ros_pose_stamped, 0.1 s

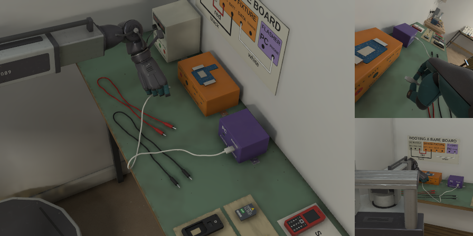R 664 -208 909, 23 -1 -97, -27 -96 -6, 0, tips 18 36 104, 19 59 104, 7 33 72, -8 29 66, -17 31 58. Camera -9 -1044 1994, 44 50 -75, 74 -67 -1
pose: {position: {x: 0.6639, y: -0.2083, z: 0.9085}, orientation: {x: -0.984, y: 0.138, z: -0.115, w: 0.014}}
gripper: {position: 0.0000}
thumb: {thumb_x: 0.0176, thumb_y: 0.0360, thumb_z: 0.1038}
index: {index_x: 0.0188, index_y: 0.0587, index_z: 0.1036}
middle: {middle_x: 0.0071, middle_y: 0.0328, middle_z: 0.0718}
ring: {ring_x: -0.0076, ring_y: 0.0288, ring_z: 0.0659}
little: {little_x: -0.0167, little_y: 0.0308, little_z: 0.0579}

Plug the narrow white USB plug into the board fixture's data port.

pose: {position: {x: 0.6854, y: -0.2441, z: 0.8968}, orientation: {x: -0.982, y: 0.146, z: -0.122, w: 0.007}}
thumb: {thumb_x: 0.0177, thumb_y: 0.0410, thumb_z: 0.1008}
index: {index_x: 0.0198, index_y: 0.0518, index_z: 0.0997}
middle: {middle_x: 0.0071, middle_y: 0.0328, middle_z: 0.0702}
ring: {ring_x: -0.0086, ring_y: 0.0288, ring_z: 0.0629}
little: {little_x: -0.0161, little_y: 0.0308, little_z: 0.0578}
